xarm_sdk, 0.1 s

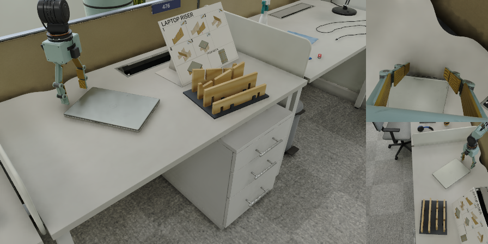R 599 -510 35, 0 0 -100, -54 84 0, 120. Camera 1742 -855 718, -61 51 -61, 63 77 0
arm.set_servo_cartesian([599.1, -510.3, 34.6, 179.9, -0.2, -147.6])
arm.set_gripper_position(581)

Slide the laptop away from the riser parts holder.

arm.set_servo_cartesian([617.9, -493.6, 25.6, 180.3, 0.0, -149.1])
